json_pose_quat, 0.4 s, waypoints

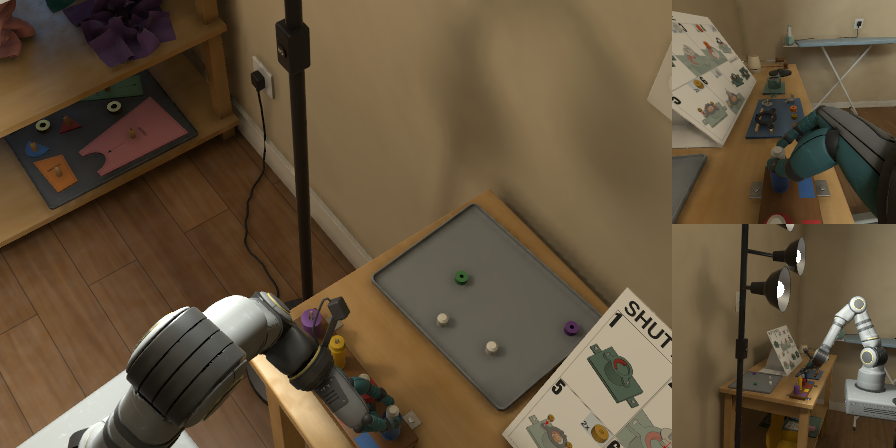R 395 -107 92, 65 -32 -69, -45 -90 0, 7, tips 12 26 104, 13 55 106, 6 38 53. Base. Camera 33 -413 1214, 37 43 -83, 76 -66 0
{"arm": {"position": [0.395, -0.107, 0.092], "rotation": [0.090, 0.894, -0.211, 0.385], "gripper": 0.007, "thumb": [0.012, 0.026, 0.104], "index": [0.013, 0.055, 0.106], "middle": [0.006, 0.038, 0.053]}, "base": [0.000, 0.000, 0.000]}

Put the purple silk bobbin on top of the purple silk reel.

{"arm": {"gripper": 0.015, "thumb": [0.013, 0.022, 0.104], "index": [0.013, 0.058, 0.106], "middle": [0.005, 0.036, 0.061]}}
